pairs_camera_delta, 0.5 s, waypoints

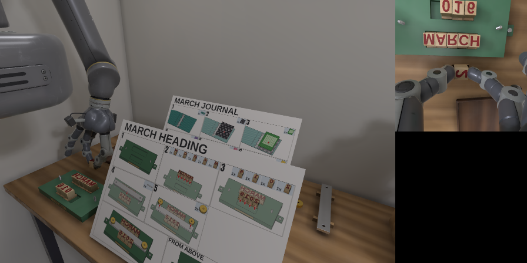R -340 90 704, -21 95 23, -84 -30 45, 17, tips 0 -21 176, 30 94 176, 0 19 178, -30 95 177. Base. Camera 1265, 2 -91 -42

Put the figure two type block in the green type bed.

position x=-9 y=+30 z=-65 rotation rx=+1.1 ry=-50.2 rz=-23.5 grip=-15 thumb thumb_x=+0 thumb_y=+9 thumb_z=-3 index index_x=+0 index_y=+0 index_z=+0 middle middle_x=+0 middle_y=-14 middle_z=-5 ring ring_x=+0 ring_y=+0 ring_z=+0 | base forward=+0 left=+0 turn_left=+0.0
